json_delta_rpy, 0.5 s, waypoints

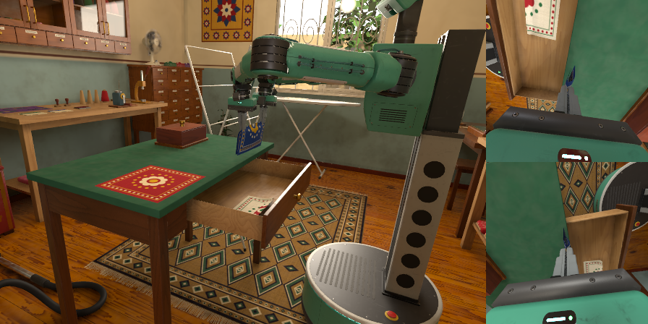R 586 -41 931, 0 11 -99, -100 -1 0, 2. L 590 180 933, 0 -13 -99, 100 1 0, 2. Base. Camera 91 1273 1148, 39 -87 -29, -91 -42 4

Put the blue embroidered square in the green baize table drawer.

{"right": {"position": {"x": -29.7, "y": 32.3, "z": -37.7}, "rotation": {"roll": 0.2, "pitch": 0.3, "yaw": 0.4}, "grip": 0.00}, "left": {"position": {"x": -28.8, "y": 32.4, "z": -37.9}, "rotation": {"roll": -0.1, "pitch": 0.2, "yaw": -0.8}, "grip": 0.01}, "base": {"forward": 0.0, "left": 0.3, "turn_left": 0.0}}
